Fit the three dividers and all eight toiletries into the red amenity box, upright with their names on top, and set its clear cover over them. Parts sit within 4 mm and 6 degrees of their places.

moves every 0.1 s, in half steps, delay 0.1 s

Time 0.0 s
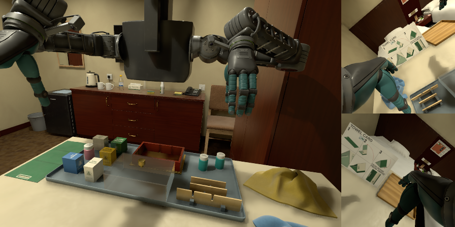C517 R429522322500600500482500402096t515488623i521606624m504606625r487607622e368484410 L538523355499600499518501598096t515512623i521394624m504394625r487393622e618491429

hold
R500496500 L500496500
R500484500e500484500 L500484500e500484500
R500466500e500468500 L500468500e500468500
R500452500e500456500 L500452500e499462498
R500452500e500456500 L500450500e496464495
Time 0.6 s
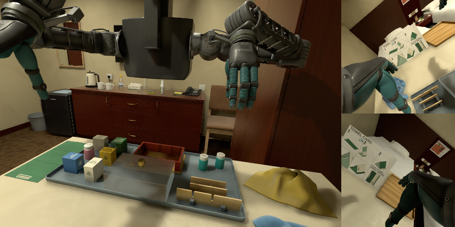C517 R429515322500600500482500402096t515488623i521606624m504606625r487607622e368478410 L538517355499600499518501598096t515512623i521394624m504394625r487393622e618486429

R500452500e500456500 L500452500e499462498
R500458500e500458500 L500458500e500460500
R500458500e500458500 L500458500e500458500
R500456500e500456500 L500456500e500456500
R500458500e500456500 L499456498e500456500
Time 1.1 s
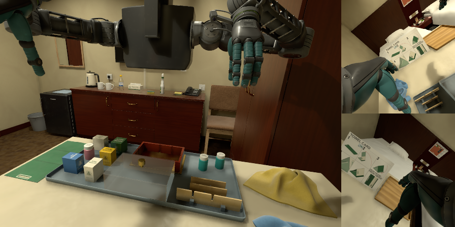C517 R429503322500600500482500402096t515488623i521606624m504606625r487607622e368467410 L538504355499600499518501598096t515512623i521394624m504394625r487393622e618475429

R500460500e500456500 L500460500e500454500
R500468500e500464500 L500468500e501456502
R500482500e500476500 L500484500e501464504
Le501484502
hold
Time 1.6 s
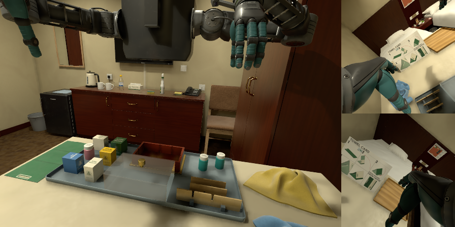C517 R429497322500600500482500402096t515488623i521606624m504606625r487607622e368459410 L538498355500600499518501598096t515512623i521394624m504394625r487393622e618466429

hold
hold
hold
hold
Li501500500r500513502
Li502500500m501500500r500540494
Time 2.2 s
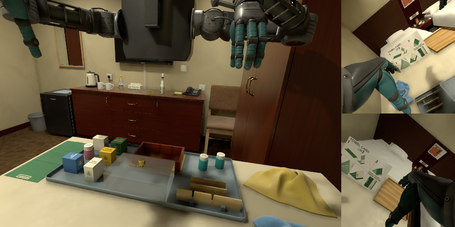C517 R429497322500600500482500402096t515488623i521606624m504606625r487607622e368459410 L538498355499600499518501598096t515512623i521394624m504394625r487396622e618466429

Lm502500500r502561468
Li502500500r503551450
Lr503525452
hold
Lr500500491
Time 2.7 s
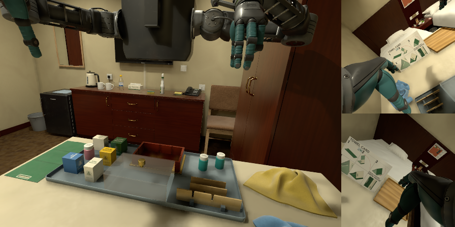C517 R429497322500600500482500402096t515488623i521606624m504606625r487607622e368459410 L538498355499600499518501598096t515512623i524395624m506394625r490460568e618466429

Lt500498501i500503501m500502500r500500498
L500506500t500488501i500515501m500512500e501506502
L500516500e499514503
L501530497t500487501i500511500m500512500e497532503
L501540496t500488500i500510500m500512500e498540505
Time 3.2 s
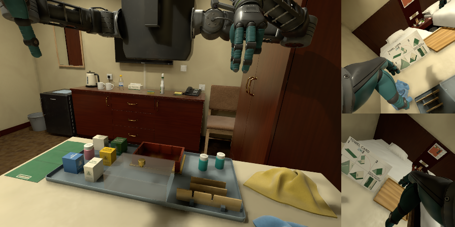C517 R429497322500600500482500402096t515488623i521606624m504606625r487607622e368459410 L538501354499600499518501598078t515500624i524410626m506406625r490460566e618470429

L502550495498500501500t500487500i500511500m500512500
L502554493t500489500i500511500m500512500
L502560493t500489500i500511500m500512500
L500560494t500490500i500512500m500512500
L502562495498500501500t500491500i500513500m500512500
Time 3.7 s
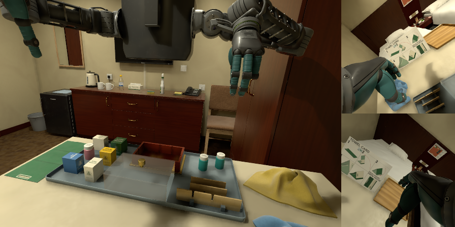C517 R429497322500600500482500402096t515488623i521606624m504606625r487607622e368459410 L538516353499600498518502598042t515482625i524427626m506425625r490460566e617477432

L502562493t500491500i500513500m500512500
L502562493497500499500t500490500i500507500m500511500
L500560494t500489500i500505500m500505500
L502562493498500501500t500495500m500504500
L502562493t500496500
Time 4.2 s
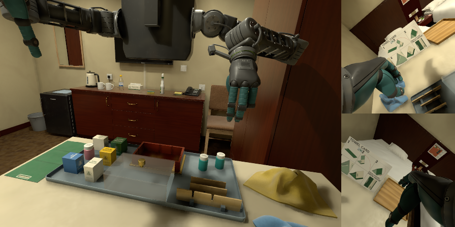C517 R429497322500600500482500402096t515488623i521606624m504606625r487607622e368459410 L539532351499600497519503598015t515469625i524439626m506438626r490460566e615485434

L502562495498500501500
L501560496496502501500
L502562493
L502562493497500499500
L502560493
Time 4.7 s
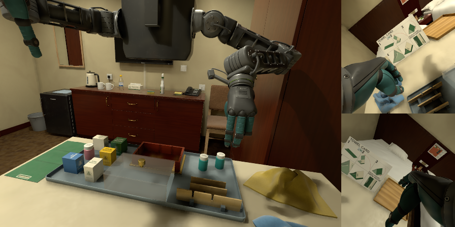C517 R429497322500600500482500402096t515488623i521606624m504606625r487607622e368459410 L539548349499600495519505598012t515467625i524440626m506440626r490460566e612494437

L502560493498500501500
L502562493
L502562495498500501500
L501560496
L501562496
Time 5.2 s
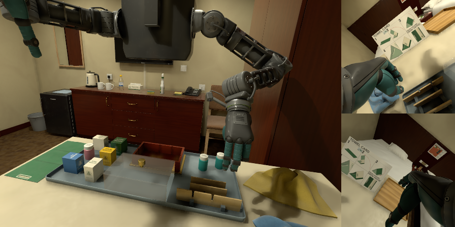C517 R429497322500600500482500402096t515488623i521606624m504606625r487607622e368459410 L540565347498600494519507598012t515467625i524440626m506440626r490460566e608503440

L502560493
L502558493
L501552496
L501544496
L501534497
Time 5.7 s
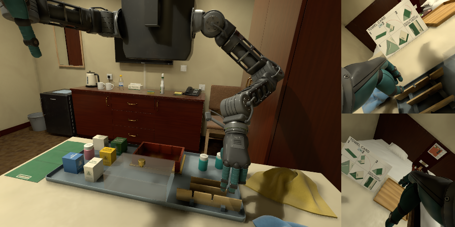C517 R429497323500600500482500402096t515488623i521606624m504606625r487607622e368459410 L540579346498600494519507598012t515467625i524440626m506440626r490460566e603511441

L499526498
L500516500
hold
hold
L499512503497502499500
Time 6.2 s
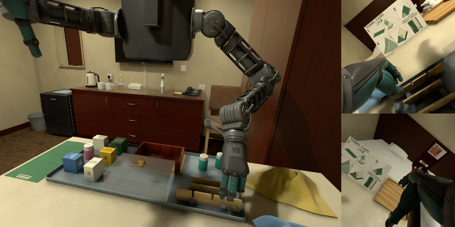C517 R429497322500600500482500402096t515488623i521606624m504606625r487607622e368459410 L540583345498600493519507598012t515467625i524440626m506440626r490460566e601512441

L496524508
L494530508
L497526503
L499516498
L500506500
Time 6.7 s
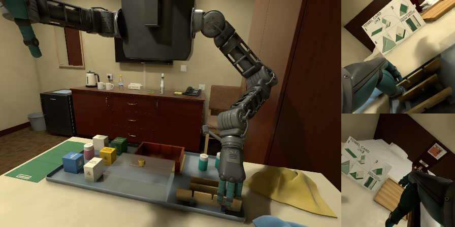C517 R429497322500600500482500402096t515488623i521606624m504606625r487607622e368459410 L539589346499600492520508598012t515467625i524440626m506440626r490460566e599515442

hold
Lt500494500i500507500m501505500
hold
Lt500494499i500508499m500506499
Lt500494499i500505499m500506499
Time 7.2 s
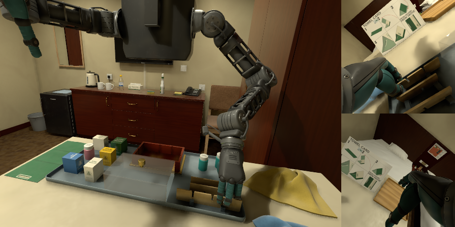C517 R429497322500600500482500402096t515488623i521606624m504606625r487607622e368459410 L539589346499600492520508598002t515462625i524446626m507445626r490460566e599515443

Lt500495498i499504498m500502499r500500499
Lt501487495i498507497m499504497r500500497
Lt502480492i497510496m499507496
Lt502479492m499508496r500500497
L500496500t502481492i497511496r500500497
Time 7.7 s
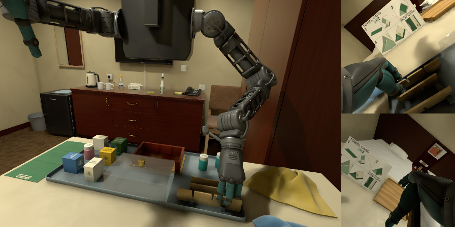C517 R429497322500600500482500402096t515488623i521606624m504606625r487607622e368459410 L539589346499600492520508598000t515460624i524447626m506446625r490460563e599515443

L500474500r500500497
L500450500500502500500r500500497
L500434500500508500500r500500497
L498430501500516500500
L492438507500526500500r500499498
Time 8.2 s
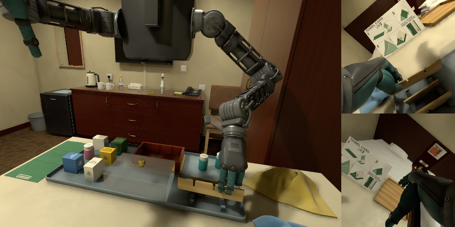C517 R429497322500600500482500402096t515488623i521606624m504606625r487607622e368459410 L539576347498600492526508596000t515460624i524447626m506446625r490460559e605508441

L486450513500534500500
L477462520501538502500
L472472524501540502500r500499498
L471482527502540499500
L473488526502540499500
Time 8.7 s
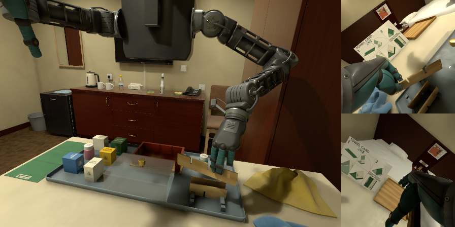C517 R429497322500600500482500402096t515488623i521606624m504606625r487607622e368459410 L533567352496600493556508582000t515460624i524447626m506446625r490458556e612494435

L473494526501540502500r499498499
L473496526501540502500
L473498526500540500500
L472500524500540500500
L473500526500540500500
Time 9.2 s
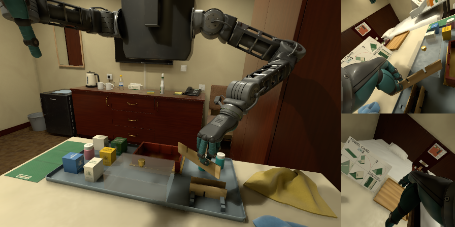C517 R429497322500600500482500402096t515488623i521606624m504606625r487607622e368459410 L526566359495600495582508557000t515460624i524447626m506446625r489456555e613489430

L475500526501540502500
L474500524501540502500
L474500524500540500500
L474498524500540500500
L476500523500540500500
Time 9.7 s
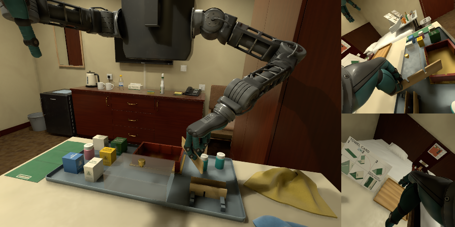C517 R429497322500600500482500402096t515488623i521606624m504606625r487607622e368459410 L519566366493600497597508525000t515460624i524447626m506446625r489456555e611492427

L477500520500540500500
L476500523500540500500
L476498521500540500500
L476500523500540500500
L476500521500540500500
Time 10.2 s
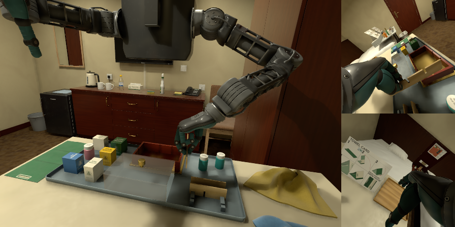C517 R429497322500600500482500402096t515488623i521606624m504606625r487607622e368459410 L513566372492600499599507488000t515460624i524447626m506446625r489456555e606498423

L476500523502540499500
L477500520500538500500t503481493i497511495
L477500520500538500500
L478500522500540500500
L476498523500540500500
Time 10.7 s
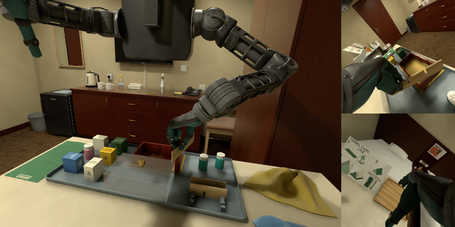C517 R429497322500600500482500402096t515488623i521606624m504606625r487607622e368459410 L507566377493600501588507454000t515461624i525448625m506446625r489456555e599504417

L474498524500540500500
L476500523500540500500
L476500521500538500500
L476500523500538500500
L474500524500540500500
